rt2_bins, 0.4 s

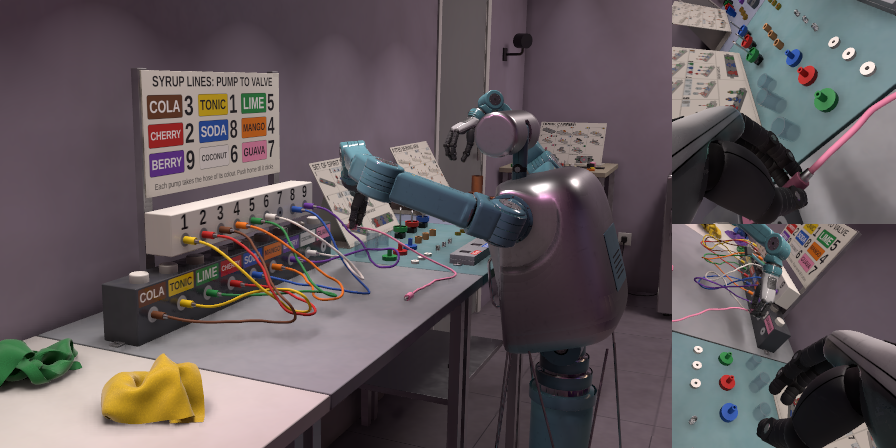R 426 -372 288, 8 17 -98, 58 79 19, 25, tips 15 27 124, 24 67 126, 7 67 125. L 587 68 128, 15 15 -98, -17 98 12, 9, tips 15 -34 124, 23 -58 125, 6 -58 125. Base. Camera -334 2016 520, 44 -88 -18, -89 -45 0

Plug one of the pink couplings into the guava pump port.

0 128 128 128 128 128 128 190 128 128 128 128 128 128 128 128 128 153 122 95 130 128 101 255 128 128 128 128 128 128 128 128 128 128 128 128
